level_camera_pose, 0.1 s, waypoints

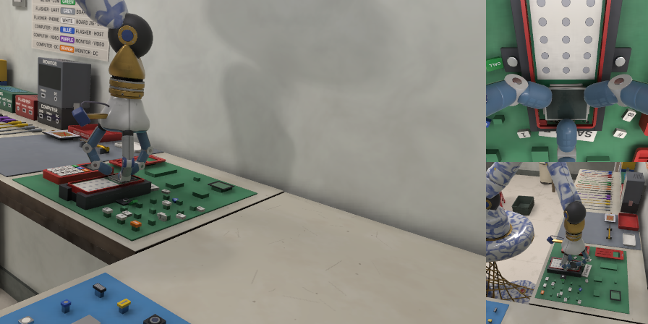R -199 237 715, -1 100 0, -44 0 90, 31, tips 0 -23 132, 21 12 133, -20 11 133. Base. Camera 1122, 3 24 97, 99 -13 0
R450559429499600500456500590031t500500500i500500500m500500500 B500500500

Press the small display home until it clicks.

R451559429500600499456501590028t500498501i499500500m501500500
